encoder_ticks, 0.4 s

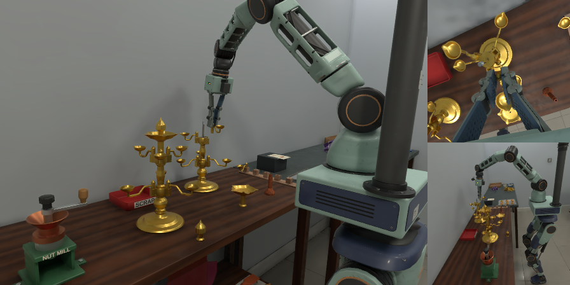R joints -23 39 -51 85 37 63 -26, 609 -96 276, 17 0 -99, -14 -99 -2, 11. Torso joints 397. Base. Camera -216 786 413, 67 -72 -18, -73 -68 3
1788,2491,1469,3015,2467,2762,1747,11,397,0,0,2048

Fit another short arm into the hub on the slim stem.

1770,2506,1471,3009,2467,2759,1787,0,397,0,0,2048
